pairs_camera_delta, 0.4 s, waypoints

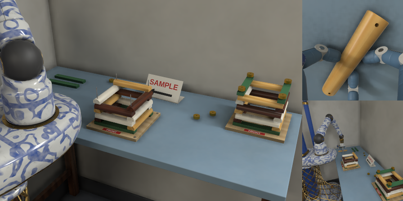R -496 0 1449, 0 89 45, -89 -20 41, 35, tips 0 -28 133, 20 13 132, -21 13 132. Base. Camera 1463, 0 -89 -46

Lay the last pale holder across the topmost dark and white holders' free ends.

position x=+2 y=-30 z=-17 rotation rx=+0.0 ry=+0.7 rz=+0.4 grip=-17 thumb thumb_x=+0 thumb_y=+6 thumb_z=-2 index index_x=-3 index_y=-3 index_z=-2 middle middle_x=+3 middle_y=-4 middle_z=-1 | base forward=+0 left=+0 turn_left=+0.0
